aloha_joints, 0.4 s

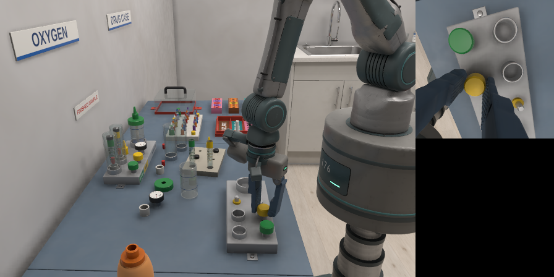R joints -15 38 127 0 14 153, 437 107 58, 1 0 -100, 67 -74 0, 30. Torso joints 239. Base. Camera 722 763 549, -22 -89 -40, -97 24 -2
[-0.258, 0.663, 2.219, -0.004, 0.247, 2.667, 0.34, 0.239, 0.000, 0.000, 0.000]

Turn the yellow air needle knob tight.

[-0.256, 0.662, 2.224, -0.011, 0.251, 2.848, 0.30, 0.238, 0.000, 0.000, 0.000]
